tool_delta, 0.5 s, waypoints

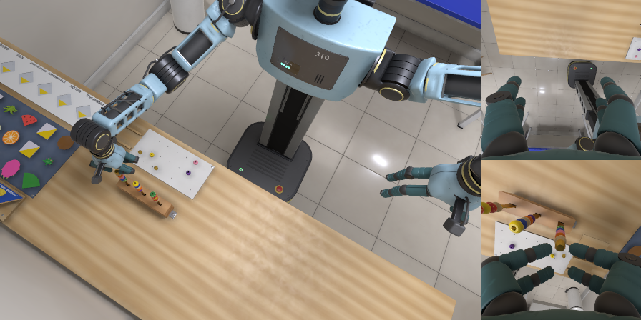R -320 907 332, 0 100 0, -99 0 17, 20, tips 19 -18 109, 19 18 110, -19 17 109, -19 -17 109. L 387 560 148, 0 100 0, -89 0 46, 112, tips 19 66 131, 19 -66 131, -19 -66 131, -19 66 131. Base. Camera 1078, 6 93 37, 100 -6 0

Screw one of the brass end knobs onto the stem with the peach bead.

R513518501500500357501t500499500i500500500m500500500r500500500 L500500500 B500500500
